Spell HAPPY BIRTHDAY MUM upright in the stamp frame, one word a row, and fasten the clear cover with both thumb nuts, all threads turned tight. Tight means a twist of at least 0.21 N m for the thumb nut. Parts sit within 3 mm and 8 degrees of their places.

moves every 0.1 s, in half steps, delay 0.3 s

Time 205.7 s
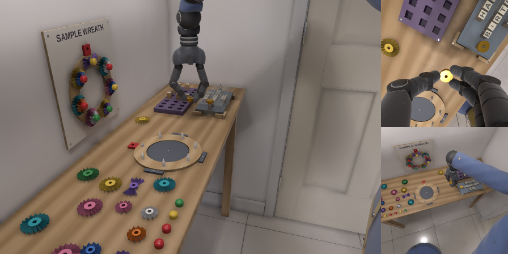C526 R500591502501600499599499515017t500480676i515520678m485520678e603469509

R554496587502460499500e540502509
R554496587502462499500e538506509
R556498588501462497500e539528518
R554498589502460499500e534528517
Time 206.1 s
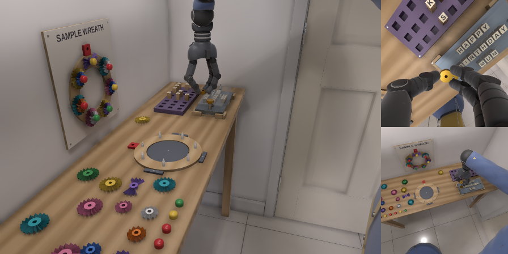C526 R512591523502600499589499545017t500480676i515520678m485520678e616473514

R555500591502460499500
R554496587501460497500
R550496577501464497500
R541496566502470499500
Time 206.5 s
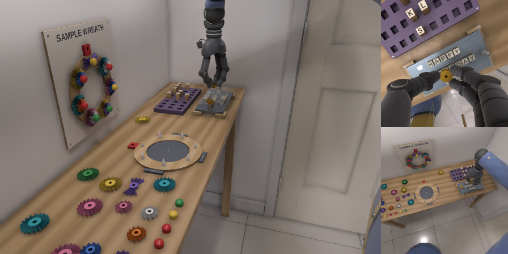C526 R525591543502600499572499570017t500480676i515520678m485520678e625476517

R531502550502478499500
R523508532501484497500
R512512515
R503512503502496499500
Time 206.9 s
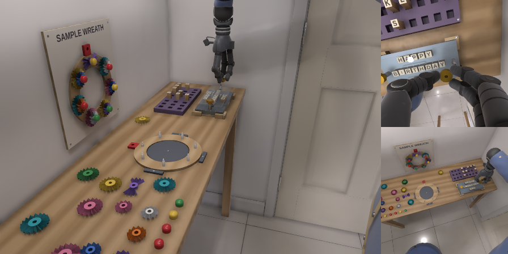C526 R535591560503600499552499586017t500480676i515520678m485520678e630476518

R501506497
hold
hold
R499496498
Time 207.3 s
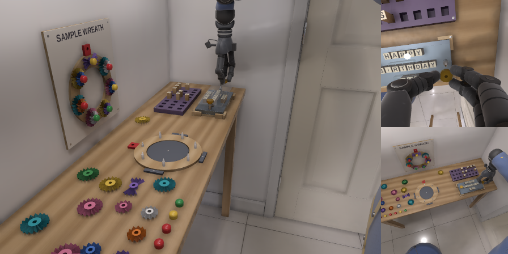C526 R537594564504600500546498589017t500480676i515520678m485520678e630478518

hold
R499496498500498500500
R496494500500494500500
R492494501500490500500
R490498502502488499500
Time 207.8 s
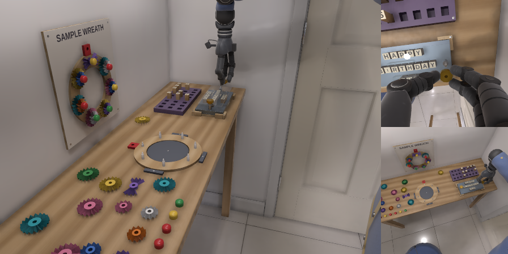C526 R537595564504600500546498589017t500480676i515520678m485520678e630478518

R490500502502490499500
R492498501500490500500
R494498502500492500500
R496500501
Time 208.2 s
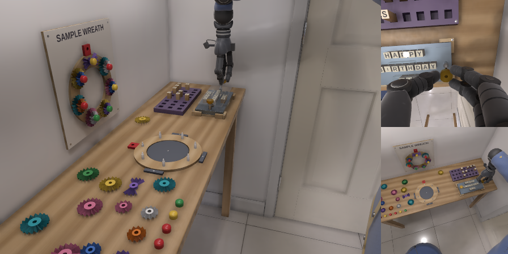C526 R535595565505600501540498592017t500480676i515520678m485520678e628477518

R497502499500498500500e495520508
R499502498e500526511
R501504497e499522509
R499502496
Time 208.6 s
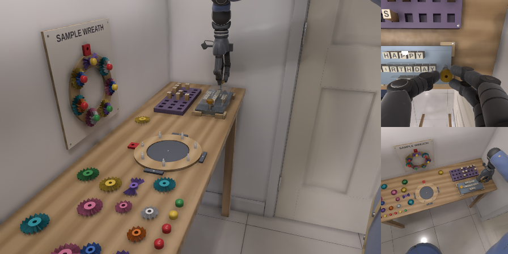C526 R533595566505600501535498594017t500480676i515520678m485520678e626477518

R499504496
R501504497
R501504497
R501504497
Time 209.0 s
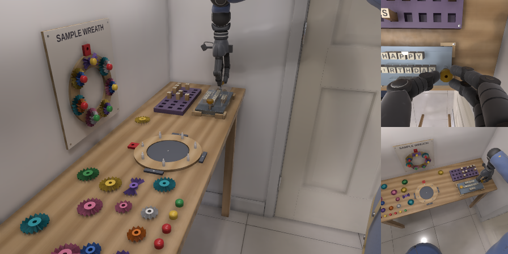C526 R533597565505600500534498594017t500480676i515520678m485520678e626481519

R501502497
R501500497
hold
hold
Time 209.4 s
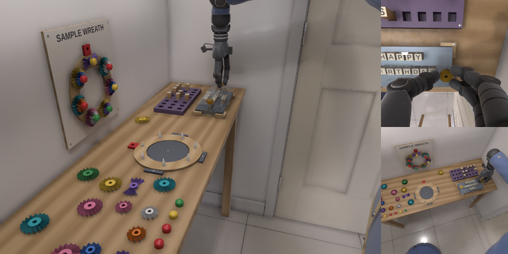C526 R533599565505600500534498594017t500480676i515520678m485520677e626482520

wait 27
R499498498500516500500
R500498500500534500500
R500498500500554500500
R500498500502572499500
R500498500502584499500
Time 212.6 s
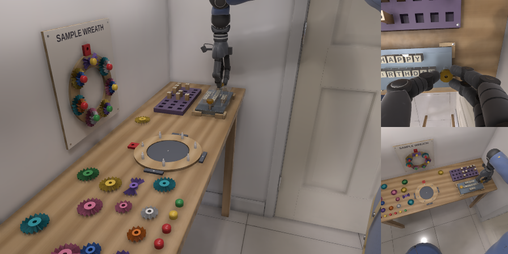C526 R533599565505600500542498591017t500480676i515520678m485520678e626482520

R500498500500592500500e503528509
R501498502501596502500
R501498502500596500500
R501498502500596500500e503526509
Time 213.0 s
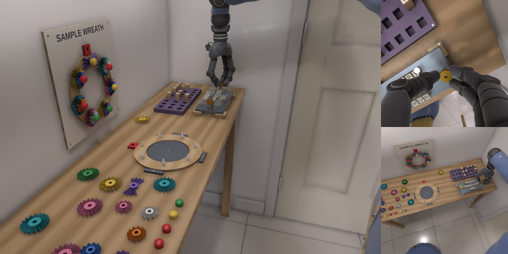C526 R533599566504600498584497554017t500480676i515519678m485520678e627486521

R501498502500596500500
R503498501500598500500
R503498501500598500500
R503498501500594500500e511522507
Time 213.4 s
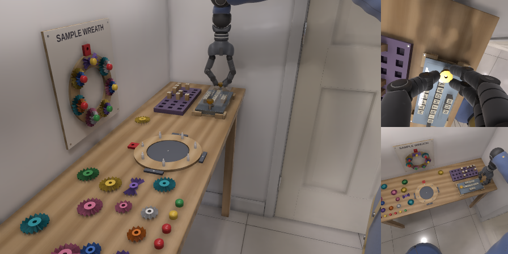C526 R533599566502600496598498483017t500480676i515519678m485520678e629491523

R504498500500592500500
R504496499502592499500
R504498499502590499500e510520505
R504498499500592500500
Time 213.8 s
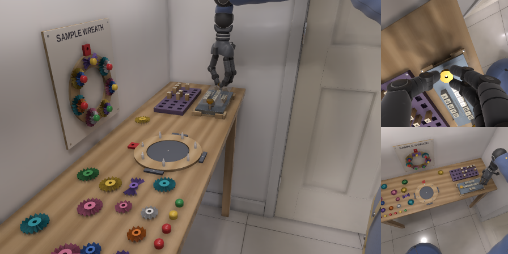C526 R533599567499600496561498421017t500480676i515520678m485521678e633496525

R504496499500592500500t500506498i500493497m500492497
R504498499500592500500e506516504
R504498499500592500500
R503496497500592500500
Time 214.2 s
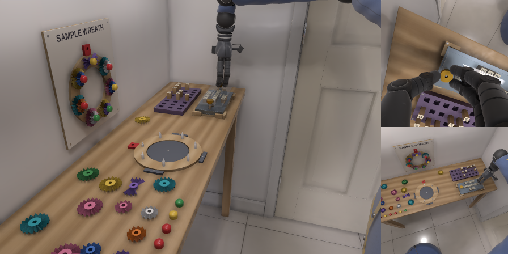C526 R534599567497600499494498400017t500480676i515520678m485521678e637500526

R503496497502592499500e503516503
R501496497502590499500
R501496497500592500500e494502500
R501496497500592500500e493496498
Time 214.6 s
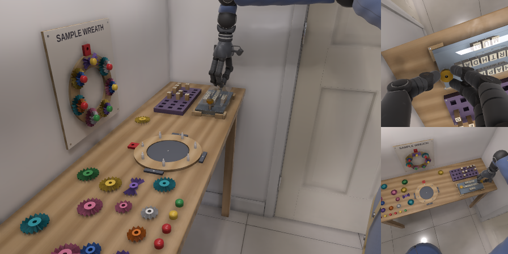C526 R534599567497600501431499428017t500481676i515520677m485521677e639503527

R501496497500590500500e491496499
R501496497500592500500e489492498
R499496496500592500500e484490497
R499496496502590499500i500492498m500496499e482494498
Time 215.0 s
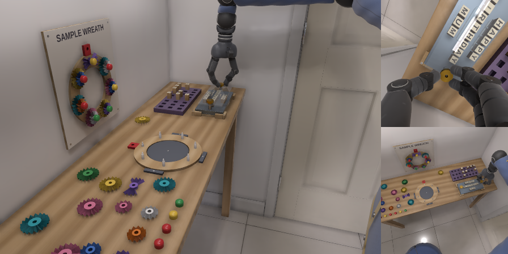C526 R534599566499600503401499490017t500481676i515520677m485520677e638504527

R499496496502590499500e482494498
R499496496500592500500e482494498
R499496498500592500500e482496498
R497498499500586500500e478478493
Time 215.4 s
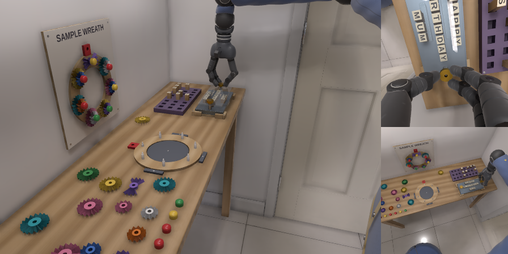C526 R534599566501600504418499557016t500480676i515519677m485518677e636501526

R497498497500580500500e476460488
R499496498502560499500
R499496498502538499500
R501498497501518502500
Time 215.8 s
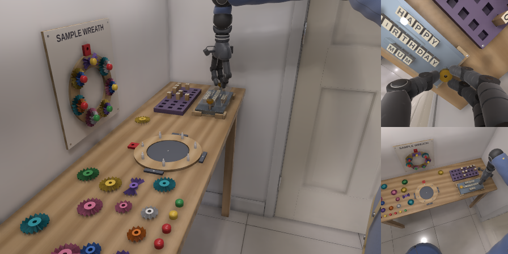C526 R534599565504600503472499596016t500479676i515518677m485518677e633498525

R501496497
R501496497500500500500
Ri500497499m500498500
Rt500505498i500498499m500499500
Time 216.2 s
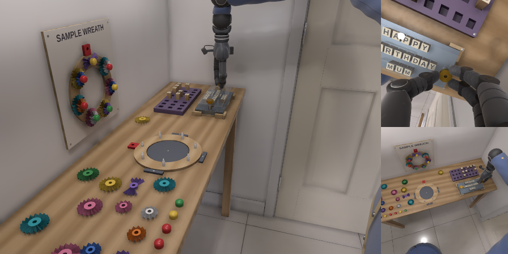C526 R533599565504600502497498600016t500479676i515518677m485518677e632495525

hold
Rt500506498i500497499
Rt500505499
hold
Rt500507498i500496499m500498499
Rt500508497i500495498m500497499
hold
Rt500508497
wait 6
R502496499499498503500t500505498i500497499m500498499
R502496499498490505500t500501500i500499500m500499500e511502500
R502496499498474505500t500499500i500501500m500501500
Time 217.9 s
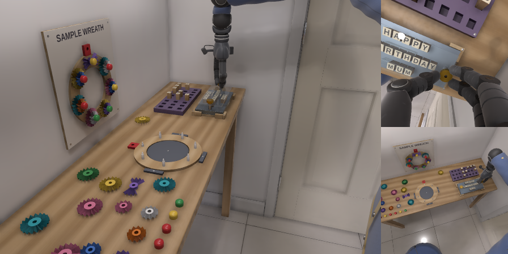C526 R533599565504600502497498600016t500480676i515518677m485518677e631495525

R502496499499454503500t500498500i500503500m500503500
R502496499498430501500t500497500i500503500m500504500e495492498
R502496499500414500500
R501496497500406500500e494488496
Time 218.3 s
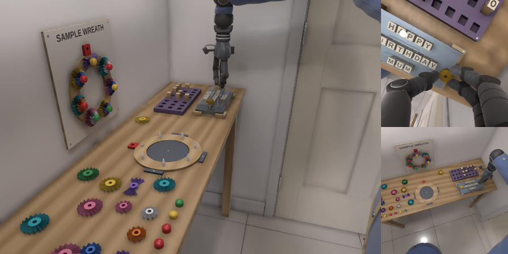C526 R534599565501600501482500598018t500478677i515519677m485518677e633495525

R503498497500404500500i500501500
R502496499500404500500t500499500i500502500m500502501e492486495
R500496500500404500500
R499496498500404500500t500499500m500502501e486482492
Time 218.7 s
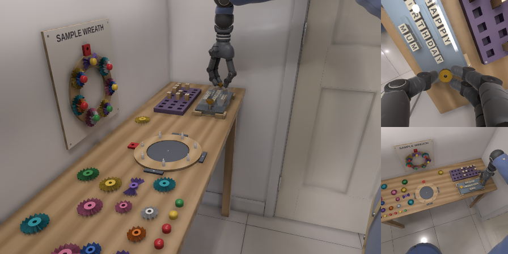C526 R534599566501600500425501566024t500475677i515522677m485522677e633492524

R502496499500404500500
R502494499500406500500e486482492
R499496498500406500500i500501501
R497496499500404500500
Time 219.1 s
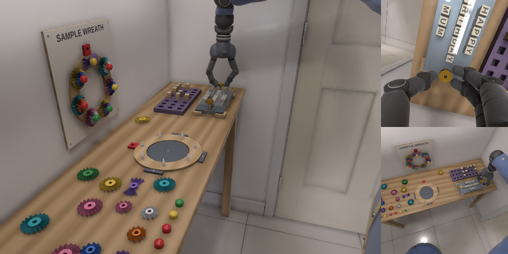C526 R534599566501600500400501498026t500475677i515524677m485524678e632487522

R499498498500404500500e482480492
R500498500500406500500
R497494499500406500500
R499496498500408500500e489498498
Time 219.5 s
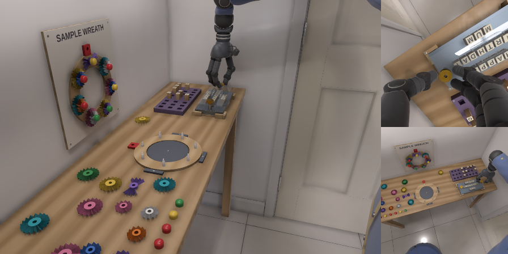C526 R534599567501600500428501431027t500474677i515525678m485524678e630483520

R499496498501410502500e494506502
R499496498501408502500e494508502
R499496496500408500500e492506501
R496496495500410500500e490506502
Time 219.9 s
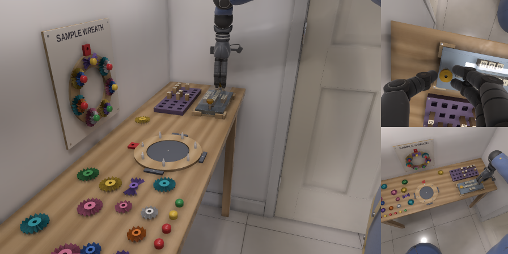C526 R534599567501600500491500400027t500474677i515525678m485524678e628478518

R496496495500410500500e492506503
R499496496500408500500e494506502
R500496496501408502500e494506502
R500496496501410502500e496506501
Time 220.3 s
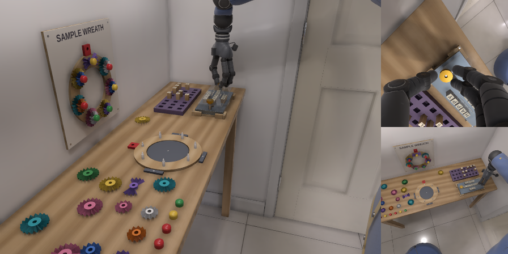C526 R533599567501600500558499418027t500474677i515525678m485524678e627478518

R500496496500408500500e494506502
R499496496502408499500e492506503
R499496496500410500500e494508502
R502496495500410500500e496506501
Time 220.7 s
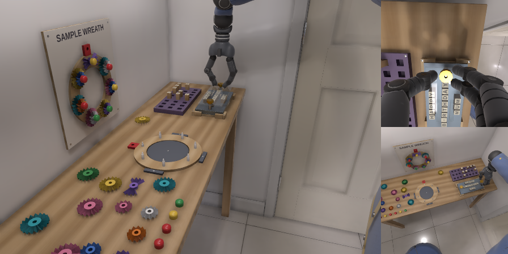C526 R533599566501600500597499476027t500474677i515525678m485524678e628478518

R502496495500408500500e494506502
R502496495500408500500e497508503
R500496496500414500500e504526511
R503496497500420500500t500502500i500497500m500499500e511540517
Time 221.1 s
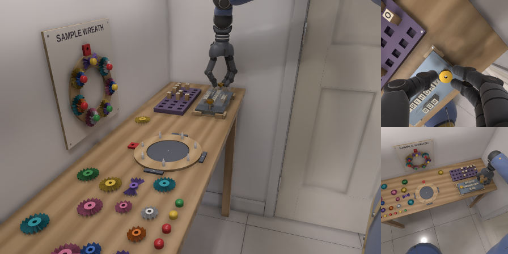C526 R533599566501600500589499545027t500474677i515525678m485524678e627478518

R503498497500440500500t500505500i500494500m500495500
R501498497500464500500t500505500
Rt500501500i500494500m500495500
R501494497500504500500t500499500i500494500m500499500
